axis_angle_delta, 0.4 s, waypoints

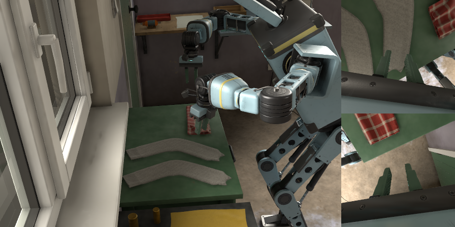R 469 -208 212, 3 17 -99, 98 -18 0, 30. L 464 259 216, 12 -13 -98, -71 -71 0, 30. Base. Camera 572 1635 1058, 0 -87 -49, -100 3 -6

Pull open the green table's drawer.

right position: -0.2 0.1 0.1; rotation: -0.54 -0.84 0.05 0.1
left position: -0.2 0.1 0.1; rotation: -0.41 -0.90 -0.18 0.1
base: -6.7 3.0 0.1
